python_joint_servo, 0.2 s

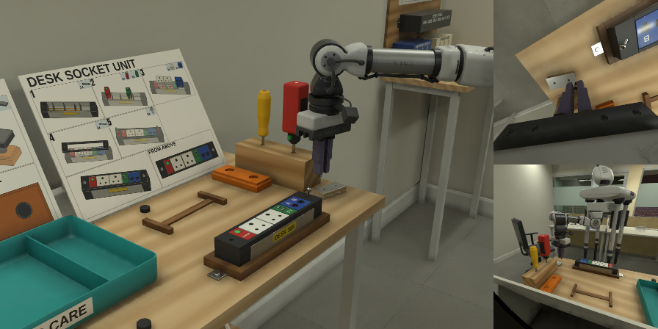R joints 46 98 -86 105 -81 92 -129, 729 61 871, 1 0 -100, -14 99 0, 8. Torso joints 543. Base. Camera -115 748 1281, 80 -48 -35, -51 -86 1
arm.servo_j([0.798, 1.710, -1.497, 1.824, -1.422, 1.602, -2.246])
arm.gripper.move(0.008)
torso.move(0.543)
base.move(0.000, 0.000, 0.000)

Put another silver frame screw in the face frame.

arm.servo_j([0.714, 1.739, -1.467, 1.875, -1.384, 1.613, -2.150])
arm.gripper.move(0.006)
